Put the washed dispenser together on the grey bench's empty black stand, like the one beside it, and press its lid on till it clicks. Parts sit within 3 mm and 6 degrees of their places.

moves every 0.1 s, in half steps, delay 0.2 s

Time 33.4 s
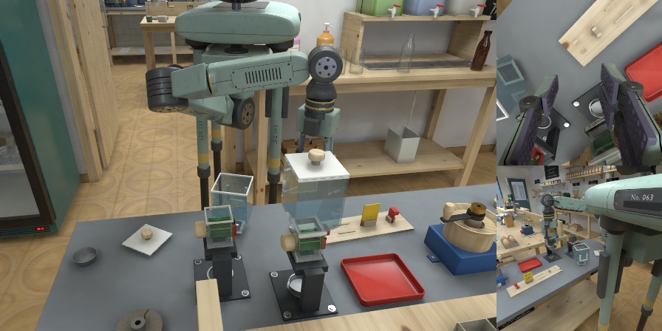C529 R543605435499600500590501457046e456563446

R601532542500466498500
R599536540500466500500
R598538537500466498500
R600544538500466498500
R597546533499468498500
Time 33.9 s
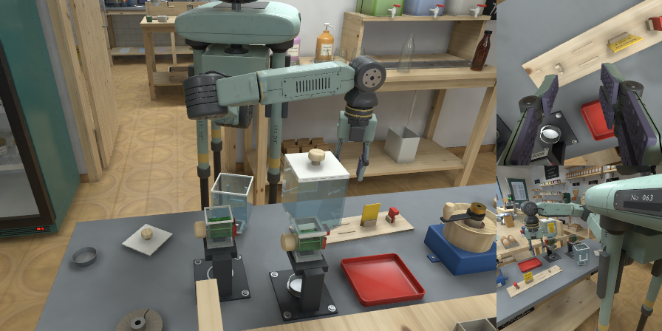C529 R567613445499600500599501483046e475564440

R595550531499466498500
R596556527500466498500
R590556521500468498500
R580552516500470498500
R561542511498476500500
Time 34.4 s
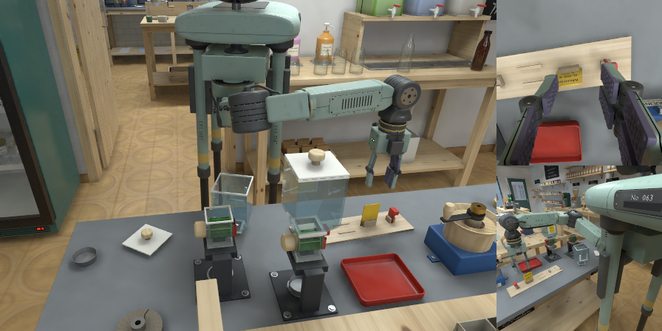C529 R594627453499600501599500516046e505573438

R536526505
R513510499499496498500
R500500498
hold
hold
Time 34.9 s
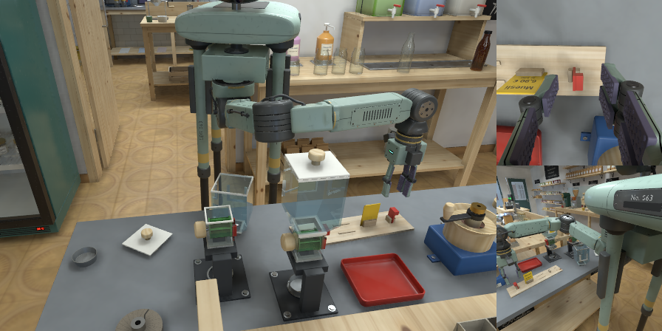C529 R602633455500600500596500527046e513577439

hold
R503520480500500500482
R505542464
R504556468
R501552488
R500534500
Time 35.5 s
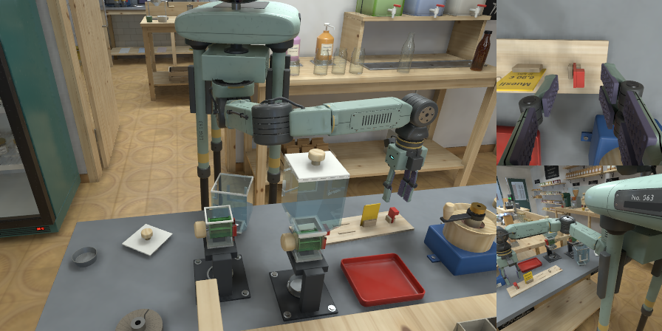C529 R603638450500600500596500526046e513581438

hold
hold
R500498500500500500481
hold
hold
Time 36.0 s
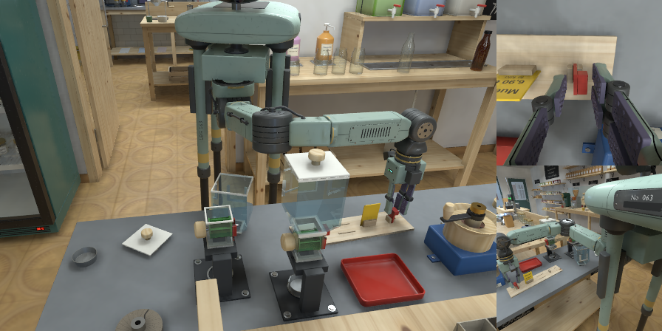C529 R603644450500600500596500526027e513583437

hold
hold
hold
R500500500500500500494
hold
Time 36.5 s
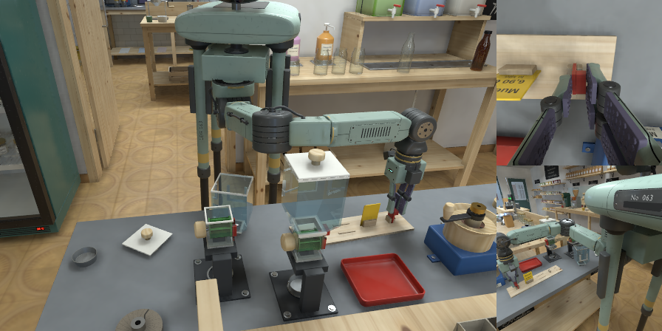C529 R603644450500600500596500526014e513583437

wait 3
R500470500
R498438500
R488412497
R477404492500502500500
R460406488
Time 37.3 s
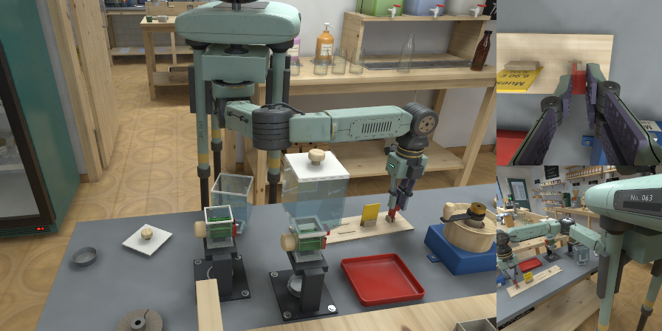C529 R603638450500600500596500527014e513580438

R444408484
R431420480502502500500
R420428473
R413440469500502502500
R405446467500502502500
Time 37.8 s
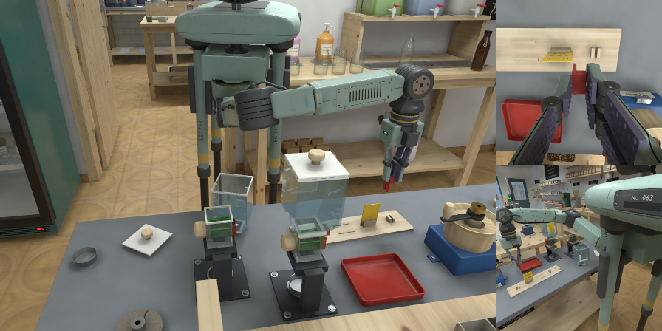C529 R589613446501600500597499525014e498568439

R403454467
R402460465500502500500
R400466462
R400472462501502502500
R399476458501502502500
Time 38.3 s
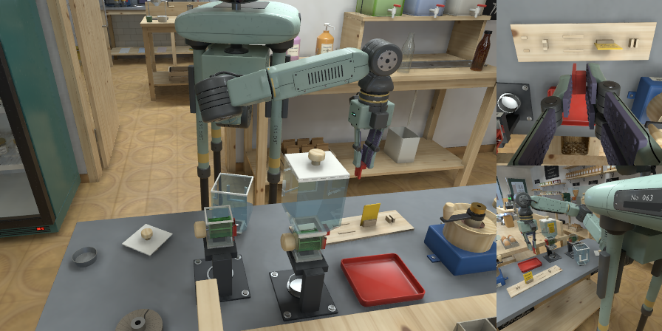C529 R565600437501600500597499523014e475565440

R400480456e418502520
R398484453500502500500
R397488451
R401494450500502502500e428502531
R404498449500502502500e432488540
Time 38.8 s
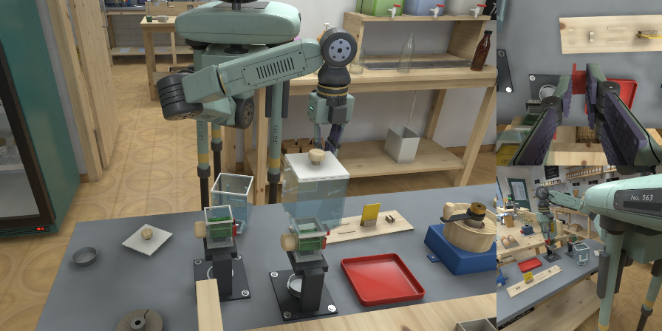C529 R538594426502600500598498522014e453567445

R400502446e437496538
R405508445500502500500
R406516439e451508529
R411520438500502502500e459498531
R416524439e467504523
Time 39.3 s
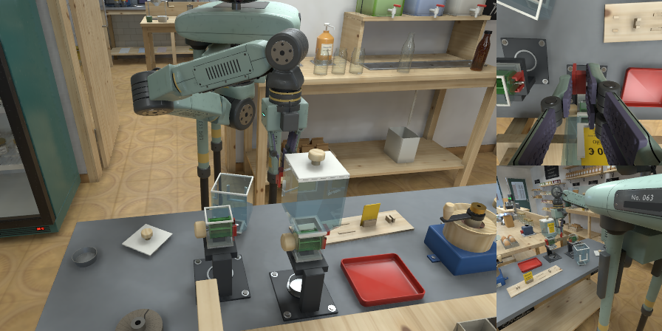C529 R513594412502600500598498520014e438568454

R426530442498502500500
R449540458
R469546478
R487532493
R497512497
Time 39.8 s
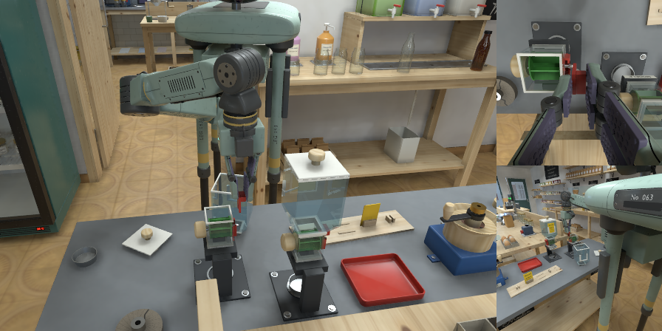C529 R495603399502600500598498519014e431572457

hold
hold
R500506500500502500500
R498512500
R498516500
R498514500
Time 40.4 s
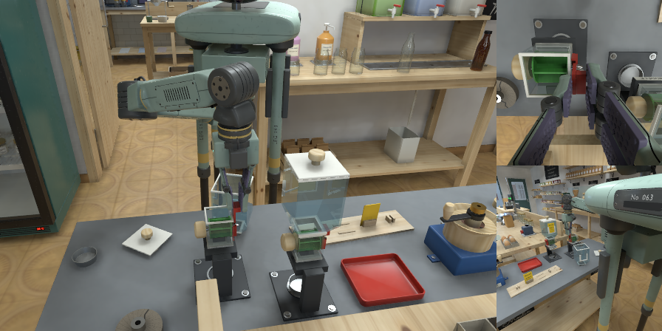C529 R494606398501600500598499519014e430573457

hold
hold
R498504500
R500496500
R500494500
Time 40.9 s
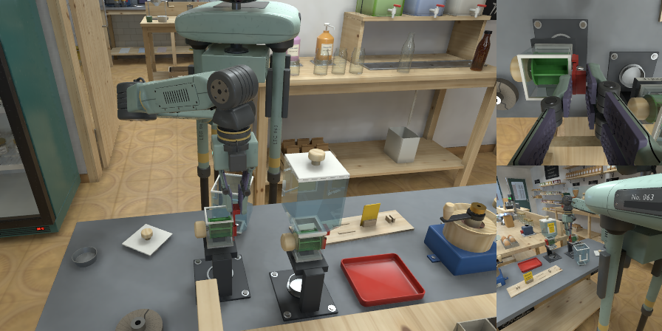C529 R493607398502600500598498518014e430574457

hold
R500498500
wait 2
R498504500
R498508500
R498512500
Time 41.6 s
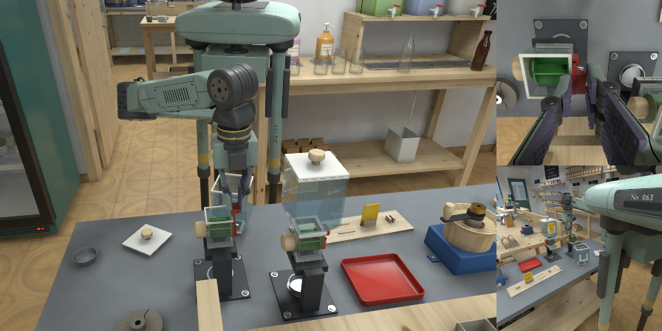C529 R493606398501600500598499518014e430573457

R500512500
hold
hold
hold
R500500500500500500510
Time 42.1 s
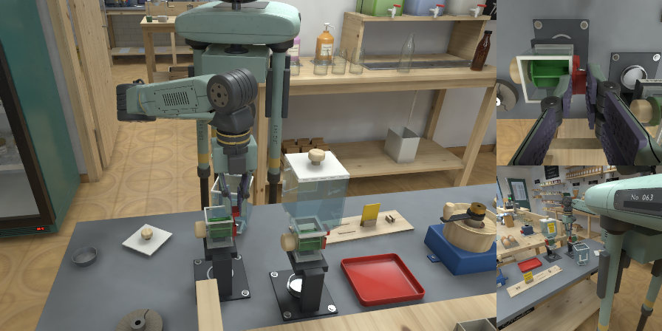C529 R493608398501600500598499518014e429574457

hold
hold
hold
hold
hold
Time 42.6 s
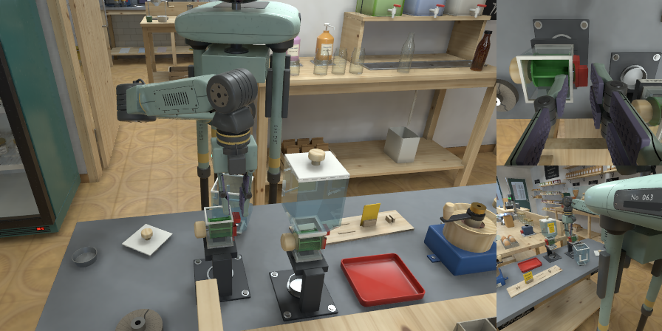C529 R493608398501600500598499518024e429574457

R499474512500504500500
R498452531500508500540
R496458565500514500540
R494486596501522502540
R493516608501526502540
R493534610502526500540
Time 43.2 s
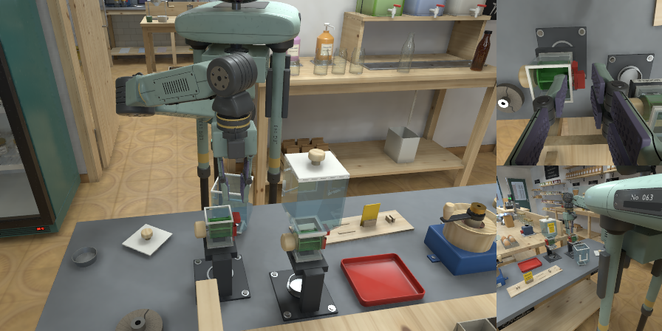C529 R493602405501600499599499513029e427571461

R493548608502526499540e449508561
R494554597502526499540
R495552583502522500540
R496544565502518500540
R498528539502510500536
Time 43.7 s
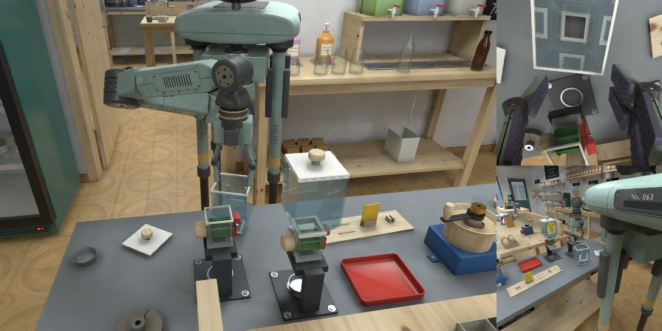C529 R491611434500600499599500488076e413572478

R500510515502504499500
R500502502
hold
R498504500502500500493
R498518500
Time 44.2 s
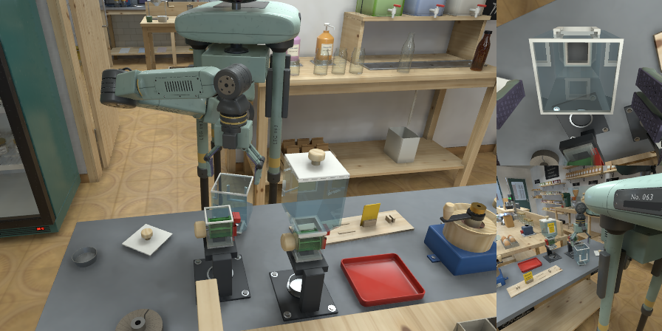C529 R491616440500600500598500482115e411573481

R496534499
R496544499
R498540500
R500524500
R500508500
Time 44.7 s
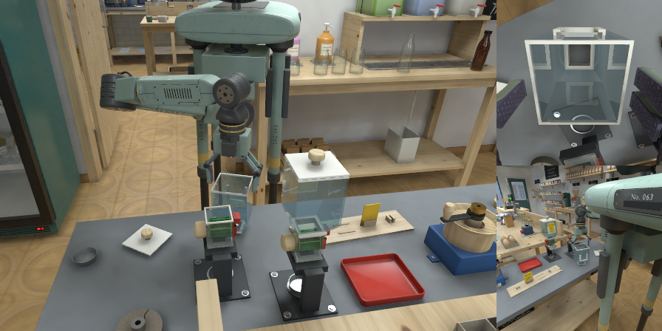C529 R490622440500600501598500482108e410576481

hold
R500500500498500500476
hold
R500500500500500500500
hold
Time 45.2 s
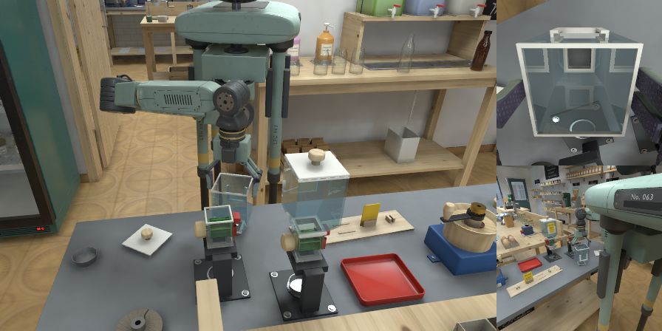C529 R490625440500600500598500482108e410578481

hold
hold
hold
R500500500500500500491
hold
